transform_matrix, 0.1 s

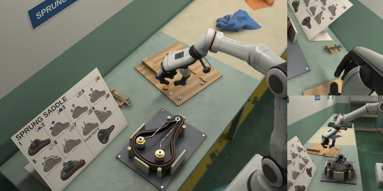R 636 -70 83, 3 5 -100, 78 62 5, 6, tips 24 46 154, 25 87 156, 9 61 105, -14 57 94, -31 56 85. Base. Camera 9 748 1256, 44 -45 -77, -72 -70 -1
matrix: -0.622 0.783 0.030 0.636 0.783 0.620 0.050 -0.070 0.021 0.055 -0.998 0.083; gripper: 0.006; thumb: 0.024 0.046 0.154; index: 0.025 0.087 0.156; middle: 0.009 0.061 0.105; ring: -0.014 0.057 0.094; little: -0.031 0.056 0.085
base: 0.000 0.000 0.000

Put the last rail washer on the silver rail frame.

matrix: -0.619 0.784 0.038 0.643 0.785 0.618 0.042 -0.079 0.010 0.056 -0.998 0.066; thumb: 0.024 0.047 0.154; index: 0.026 0.086 0.156; middle: 0.009 0.062 0.104; little: -0.030 0.056 0.085
